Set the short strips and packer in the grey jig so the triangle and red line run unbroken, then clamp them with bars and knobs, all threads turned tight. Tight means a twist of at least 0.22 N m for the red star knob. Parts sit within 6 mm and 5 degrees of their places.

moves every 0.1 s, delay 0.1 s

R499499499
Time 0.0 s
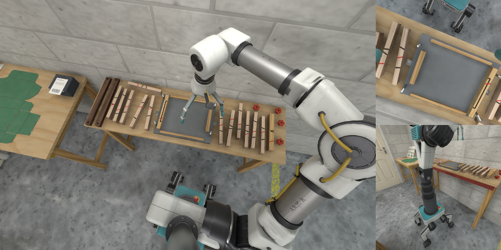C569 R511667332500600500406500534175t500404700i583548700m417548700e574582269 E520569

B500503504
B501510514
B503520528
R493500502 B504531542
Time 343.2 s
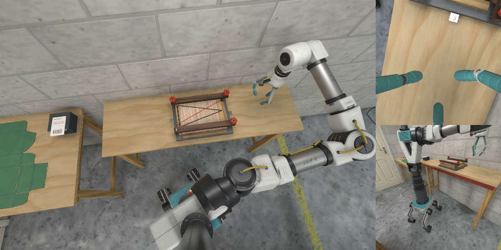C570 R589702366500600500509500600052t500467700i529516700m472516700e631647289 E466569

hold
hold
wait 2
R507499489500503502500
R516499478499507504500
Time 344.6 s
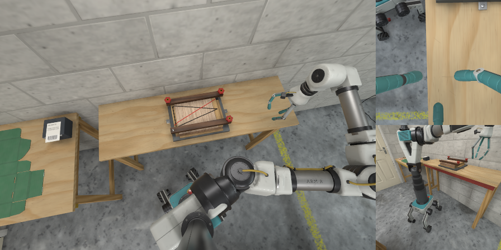C570 R608703339482598497537509593052t500467700i529516700m472516700e634647254 E466569

R540501448494515508500e492507457
R538501450494515508500e491504463
R531500458494512506500e493508473
R523499468495509504500e497522486
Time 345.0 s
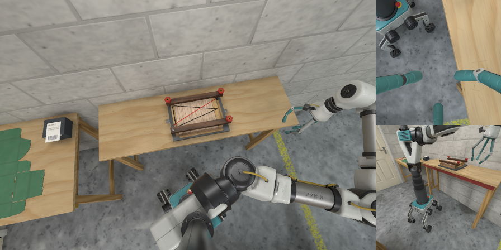C569 R621703321471596495552520583052t500467700i529516700m472516700e631650237 E466569

R513499482497505502500e501523499
hold
hold
R498499500
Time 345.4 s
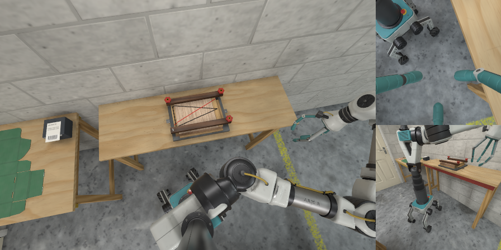C569 R627703313466594494558526577052t500467700i529516700m472516700e630657232 E466569

hold
R499499500500500500500 E499500
R499499500 E488499
E466496
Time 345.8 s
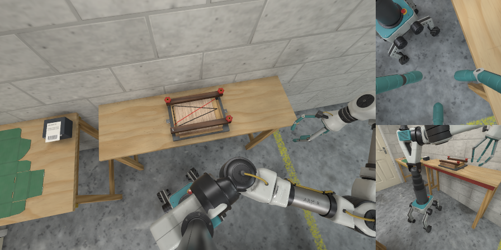C569 R627703313466594494558526578052t500467700i529516700m472516700e630657233 E465569

E438493
E408490
E382487
E360485
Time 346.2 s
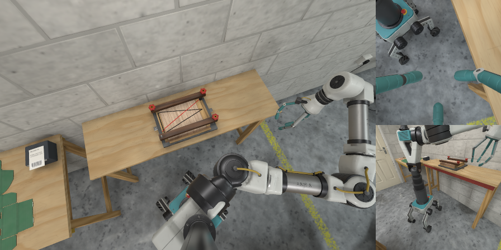C568 R601704345469594485534526590052t500467700i529516700m472516700e626657268 E450567

E343483
E333482
E331482
E335482
